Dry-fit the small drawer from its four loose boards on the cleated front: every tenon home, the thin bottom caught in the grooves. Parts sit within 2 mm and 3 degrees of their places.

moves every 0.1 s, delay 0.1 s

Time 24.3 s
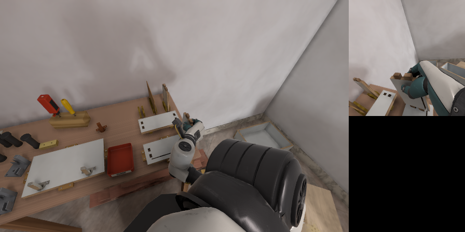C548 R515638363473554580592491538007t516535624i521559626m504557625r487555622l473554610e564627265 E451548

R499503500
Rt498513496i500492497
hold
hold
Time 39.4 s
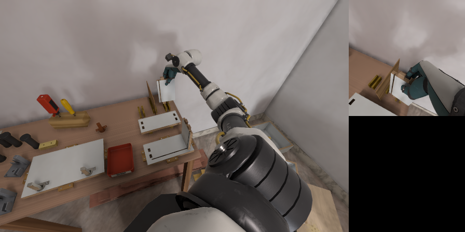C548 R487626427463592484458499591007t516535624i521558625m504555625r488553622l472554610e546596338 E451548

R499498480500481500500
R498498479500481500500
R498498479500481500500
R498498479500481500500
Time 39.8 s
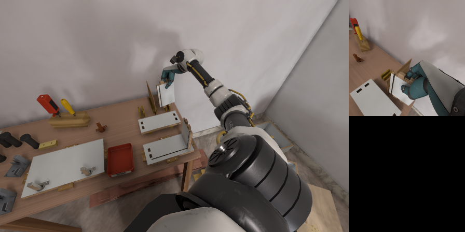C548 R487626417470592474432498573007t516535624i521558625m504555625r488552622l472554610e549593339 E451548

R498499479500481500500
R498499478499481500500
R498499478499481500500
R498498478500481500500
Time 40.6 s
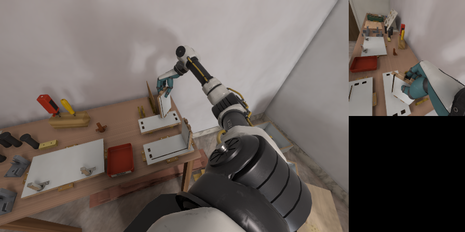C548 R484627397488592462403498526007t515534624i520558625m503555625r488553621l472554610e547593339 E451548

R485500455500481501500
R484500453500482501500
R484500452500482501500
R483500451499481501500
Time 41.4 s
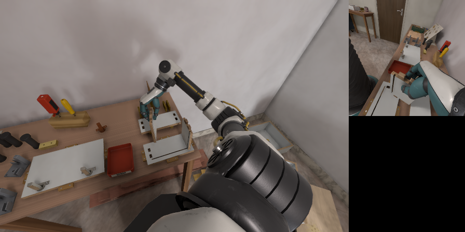C548 R473628360507592461403496474007t515534624i520558625m503555625r488553621l472554610e547603333 E451548

R487505462500485500500
R490510472499490501500
R494514483500494501500
R498516492500497500500
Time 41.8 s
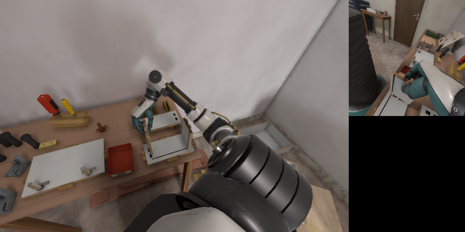C548 R468632347513592462410495457007t515534624i520558625m503555625r488553621l472554610e540611328 E451548

R500515497
R500511499t499511496i501495498r500499500
R499506499
R499502499
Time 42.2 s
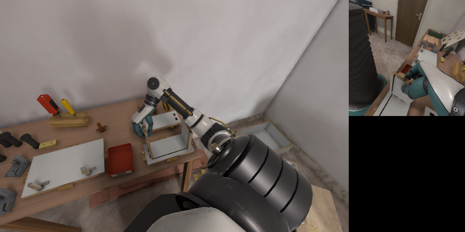C548 R468638346514592463411495455007t515534624i521558625m503555625r488553622l472554610e538615325 E451548

hold
hold
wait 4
Ri499496499r500498499
hold
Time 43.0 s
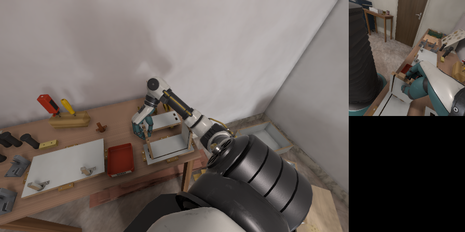C548 R468639346514592463411495455007t515534624i522558625m503555625r488554622l472554610e537615325 E451548

hold
hold
hold
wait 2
R500500499500500501500
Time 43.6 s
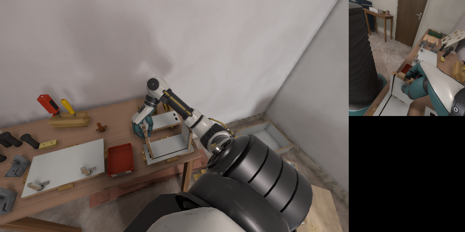C548 R468639346514592463411495455007t515534624i521558625m503555625r487553622l472554610e537615325 E451548

R500501499499499501500
R500502500499499501500
R500502500499499502500
R500503499
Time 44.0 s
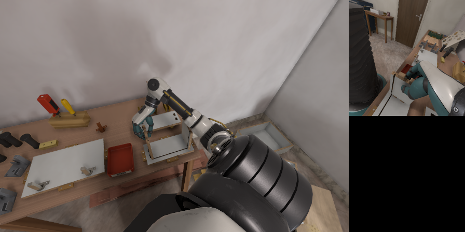C548 R468640346513591462412493454007t515534624i521558625m503555625r487553622l472554610e538615325 E451548

R500503498
R500503498
R500503499
R500504499
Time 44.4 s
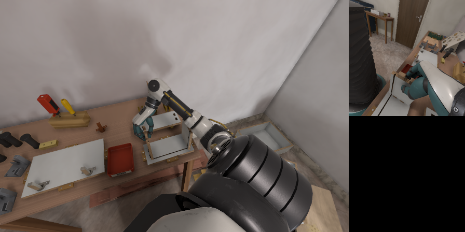C548 R468642346512592462412492454007t515535624i521558625m503555625r487553622l472554610e537616324 E451548

R500504499
R501504499t499510497i500494498m501494497
hold
hold
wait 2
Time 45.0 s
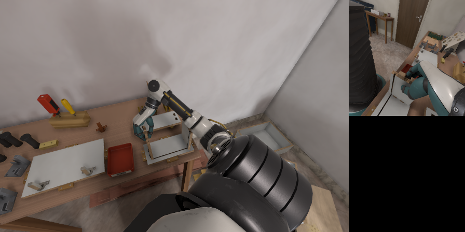C548 R468642347512592462412492454007t516534624i521558625m504555624r487553621l472554610e537616324 E451548

R500502499
R500501499
R500499499
R500496499
R500494499
R500493498
R500493498
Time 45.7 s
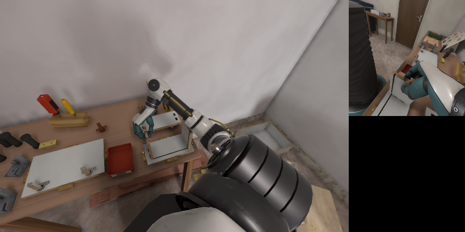C548 R468641346512591461412492454007t516534624i521558625m504555625r487553621l472554610e538615325 E451548

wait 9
R500498499
hold
Rt498511497i500495499m501495498
hold
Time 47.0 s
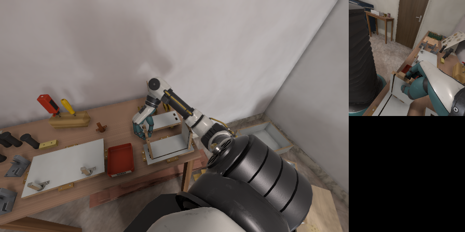C548 R468640346512591461412492454007t516534624i521558625m504555625r487553621l472554610e538615325 E451548

hold
R499499499500499500500
R498500498
R497501498500499500500
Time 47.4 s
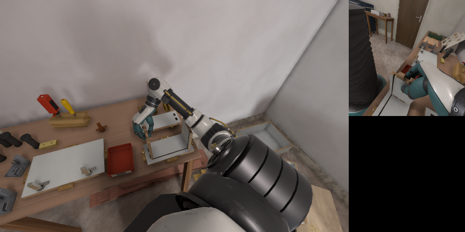C548 R468640346512591461412492453008t516534624i522558625m505555625r487553621l472554610e537615325 E451548

R498501498500499500500
R498502498
R499503499
R500504499
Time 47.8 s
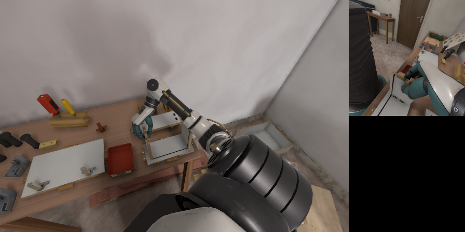C548 R467641346513591461413492452008t516534624i522558625m505555625r487553621l472554610e536616324 E451548

R500503499
R500504498
hold
R501504499
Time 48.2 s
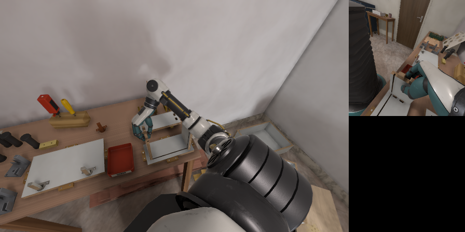C548 R467642346512592462413492452007t516534624i522558625m505555625r487553621l472554610e535617324 E451548

hold
hold
hold
R500502498500500499500
hold
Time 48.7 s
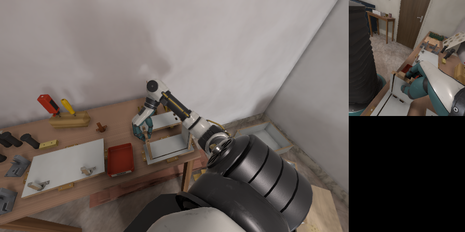C548 R467643346513592462413492452007t516534624i522558625m505555625r487553621l472554610e535617324 E451548

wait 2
R500500498
R500498499
R501496499
R500494498
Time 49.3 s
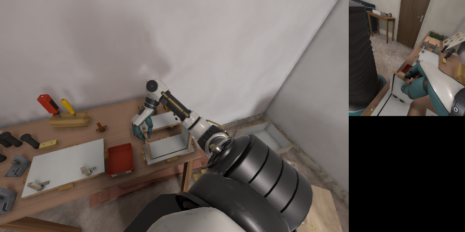C548 R467642346513591462413492452008t515534624i522558625m505555625r487553621l472554610e535616324 E451548

R500492498
R500493499
R500495499t499512496i499495498m500496498
hold
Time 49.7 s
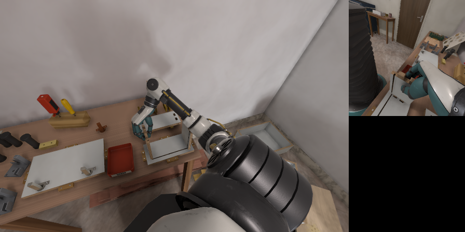C548 R467640346513591462413492452008t515534624i522558625m505555625r487553621l472554610e536616325 E451548

hold
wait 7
R500499499
R500500499
R500502498
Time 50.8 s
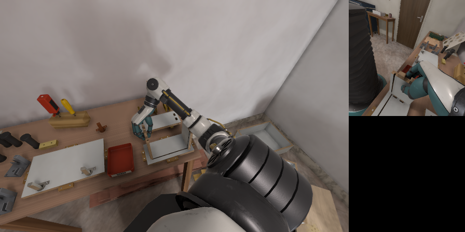C548 R467640346513591462413492452007t515534624i521558625m504555625r487553621l472554610e536616325 E451548

R499502498501501500500
R499503499
R500503499
R500503499
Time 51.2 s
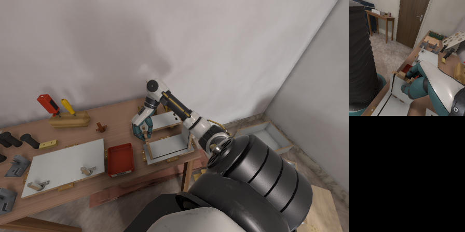C548 R467642346513592462412493453007t515534624i521558625m504555625r487553621l472554610e536616324 E451548

R500503499t500512497
R500502499
R500502499
R500502499500500500500
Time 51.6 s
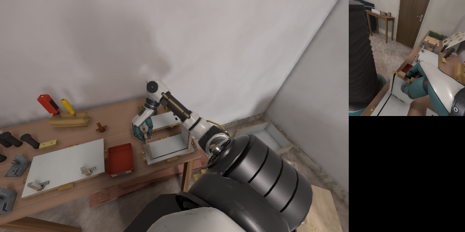C548 R467643346513592462412493453007t516534624i521558625m504555625r487553621l472554610e536617324 E451548

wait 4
R501502499t501521491i499488495m500493496r501498499
R501504499t503535482i499481491m500489494r501496498
R501506499t504539478i498478490m500487494r501495498
R501507498r500496498l500499500
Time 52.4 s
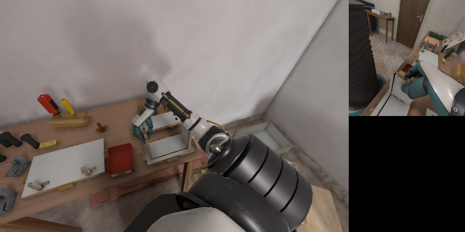C548 R467643346512592462412492453006t517536624i522558625m504555624r488553621l472554610e536617324 E451548

R502510498
R503513498i494478489m503488494
R503515498t503539478i494478490m503489495
R503516498
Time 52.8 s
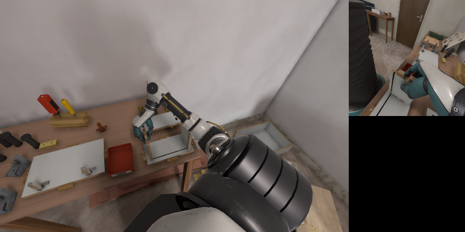C548 R467645347512592462412492453005t519537623i524558625m504555625r487553621l472553610e535618323 E451548

R504517498
R504518498
R503516498
R502514498
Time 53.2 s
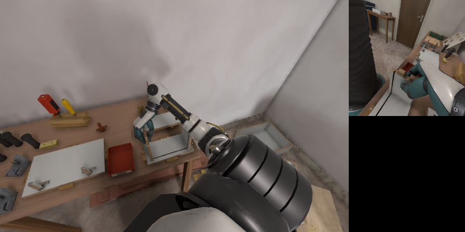C548 R467648347511592463413491452004t521539623i521559626m504556625r487553621l472553610e535618323 E451548

hold
hold
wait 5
R502513499
hold
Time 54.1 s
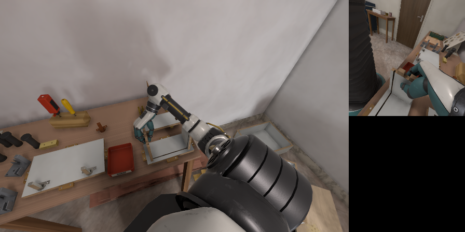C548 R467648347511592463413491452004t521539622i521559626m504556625r487553621l472553610e535618323 E451548

R502515500
R502516501
hold
R502514500
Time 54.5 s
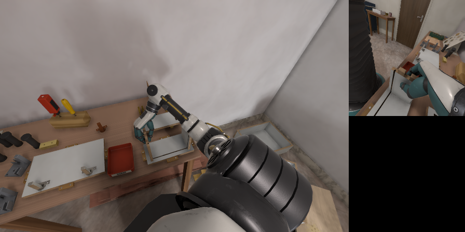C548 R467649348511592462413491452004t522539622i521559626m504556625r487553621l472553610e534618323 E451548

hold
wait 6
R502511499500501498500
R502509499
R501506499500501499500
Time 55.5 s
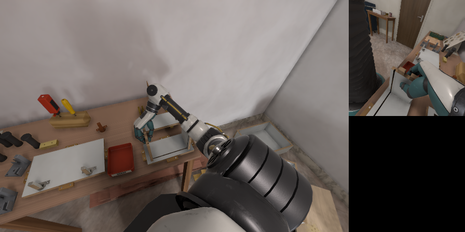C548 R467649348512592462413491451004t523539622i521559626m504556625r487553621l472553610e533618323 E451548

R501503499500500500500t498528486i499482492m500490495r501496499
R500501499t499510497i500494498m500496499r500499500
R500500499t500499500i500501500m500501500r500501500l500501500
Rt500497500i501503500m501503500r500503500l500504500
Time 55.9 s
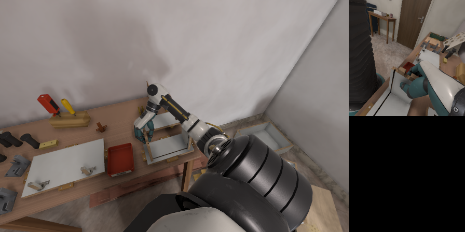C548 R467649347511592462413490451005t523538623i520560626m504557626r487554622l472553610e534618323 E451548

R500500499t500496500i500505500m501505500r500505500l500506500
Rt496488501i500510500m500511499r500514500l500513500
Rt494488501i500507499
Rt494492501i500503500l500508500
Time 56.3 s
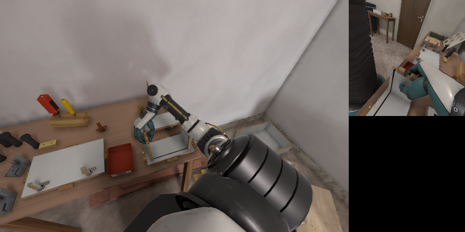C548 R467649347511592462413491451022t521530623i521568626m504566625r487564622l472563610e534618322 E451548

Rt496497501l500506500
Ri500499500
Rt499500500
R500498499t499500500
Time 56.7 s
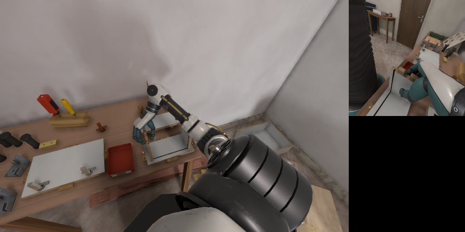C548 R467649347512592462413491451030t516524624i521569625m504569625r487569622l473571610e534618322 E451548

R500494499
R500487498m500499500
R500477498
R499468499
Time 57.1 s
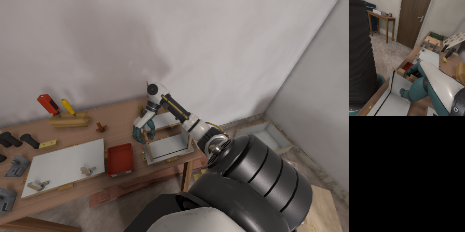C548 R468646347512592462413491451030t515524624i521569625m504569625r487569622l473571610e536617324 E451548

R499464502501500501500
R500465505503500501500
R500473513506501502500
R500483521509501503500
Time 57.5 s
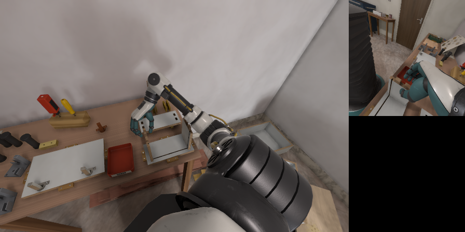C548 R467632349510593465413491451029t515524624i521569625m504569625r487569622l473571610e538611329 E451548

R499494530513501505500
R499499537516501506500
R499502540518502507500
R500502540518502507500
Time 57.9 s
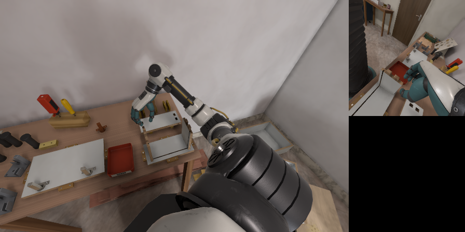C548 R467630364502599484413494451029t515524624i521569625m504569625r487569622l473571610e538608332 E451548

R500502539518502506500
R499502539518502506500
R499502539519502507500
R499502540519501507500t500505500i500496500m500496500r500495500l500495500
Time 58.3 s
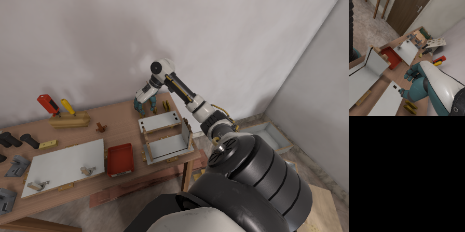C548 R466632382493599510412498453029t515524624i521569625m504569625r487569622l473571610e538606333 E451548

R500502540518501506500
R499503540518502506500t500505500i500496500m500496500
R499503540519502507500t500505499m500499500
R499503540519502507500t501515496i500493498m500497499
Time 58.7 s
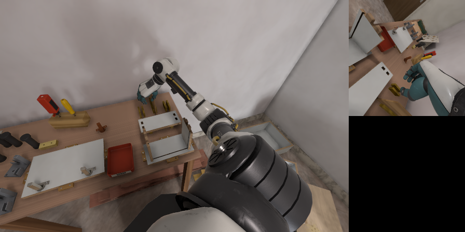C548 R466634401484592535411502455020t515530624i521565625m504564625r487564622l473567610e537606334 E451548

R499503540518502507500t500505499i500498500m500499500
R499503539518502507500t501510497i500494498m500497499
R499503535517502506500t499492502i500503501m500500501
R499502530514501505500m500501501
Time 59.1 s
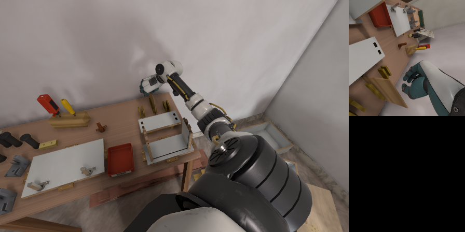C548 R465635420477578558409504458005t516540622i521559624m504562624r487564622l473566610e534605334 E451548

R499501521510501504500
R499500513507501502500
hold
hold
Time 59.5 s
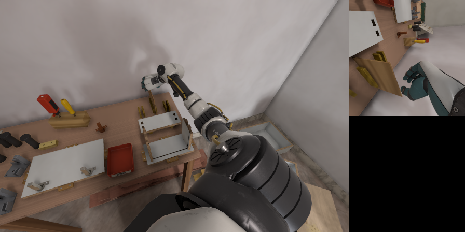C548 R465636428474569568408505460017t515531624i521563625m504563625r487564622l473566610e531605335 E451548

R501498498
hold
hold
hold
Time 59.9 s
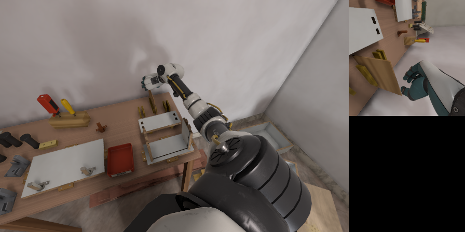C548 R465636429474568568408506460017t515531624i521563625m504563625r487564622l473566610e531605335 E451548

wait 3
R500497498
hold
R500498498
hold
hold
R499501499r500498500l500498500
R499506501t500503500i500499500m500499500
R498514503t501500500i500501500
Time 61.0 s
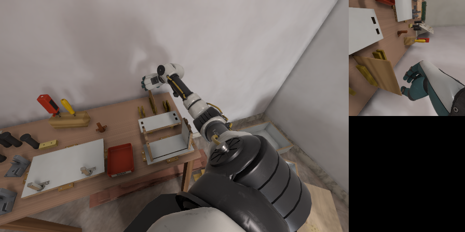C548 R464636429475568568408506460017t515531624i521563625m504563625r487564622l473566610e531605335 E451548

R497521505t500503500i500499500
R497524507t500499500i500501500
R498522507t500503500i500498500m500499500r500495500l500495500
R498517504t500504500i500496500m500495500l500494500
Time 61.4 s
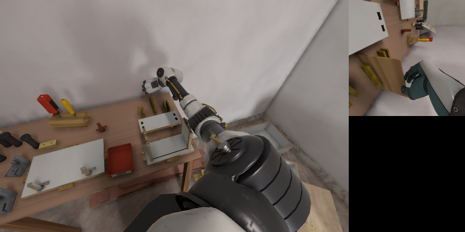C548 R463646432474569568408505460015t515533624i521563625m504562625r487562622l473564610e523604336 E451548

R499510501m500495500r500495500l500494500
Rt500504500i500495500m500495500r500495500l500494500
R500499498t500504500i500495500m500495500r500495500l500494500
Rt500504500i500495500m500495500r500495500
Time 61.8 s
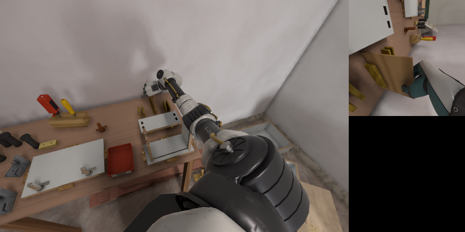C548 R463651433474568568408506460005t515538624i521558625m504557626r487555622l473556610e521603337 E451548

Rt500504500i500495500m500495500
Rt500501500i500498500m500499500r500496500l500498499
Rt500504498i500499499m500499499
Rr501498499
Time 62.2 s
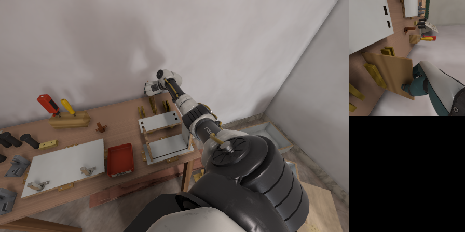C548 R463651433475568568408506460002t515537625i521555626m504553626r487551622l473552609e520603337 E451548

hold
hold
Rr500499500
hold
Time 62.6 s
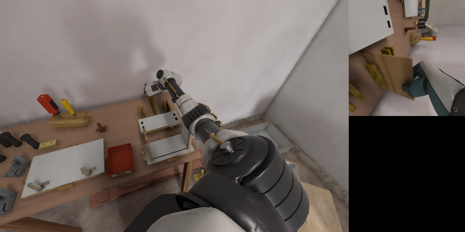C548 R463651433475568568408506460001t515538624i521555625m504553626r487551622l473551609e520603337 E451548

hold
R500493498r500498499
R500486498
R501475498
R501467498
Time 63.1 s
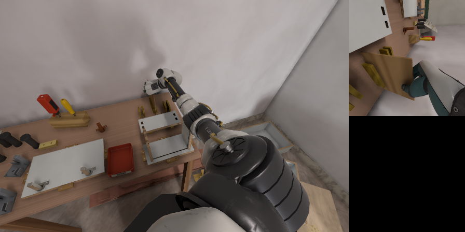C548 R463646433475569568408506460001t515538624i521555625m504553626r487551622l473551609e522603337 E451548

R500462498
R500462498500500501500
R500472498
R500482499
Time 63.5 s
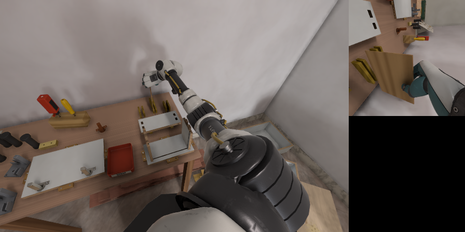C548 R463632433474568568408505460001t515538624i521556625m504553625r487550622l473551609e526601338 E451548

R500490499
hold
hold
hold
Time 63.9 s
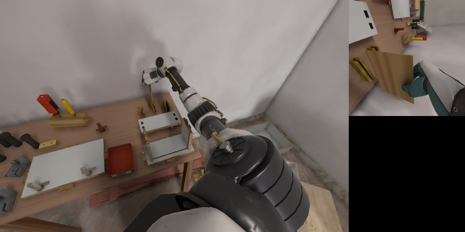C548 R463630433474568568408505460001t515538624i521556625m504553625r487550622l473551609e526601338 E451548

B496502500
B486508500
B473515501
B461521501
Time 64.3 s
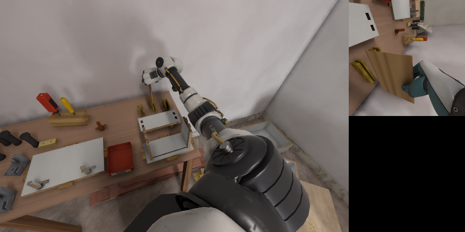C548 R464632432474569568408505460001t515538624i521556625m504553625r487550622l473551609e528601335 E451548

B454525501
R502496494501500500500 B453526501
B458523501
B468518500
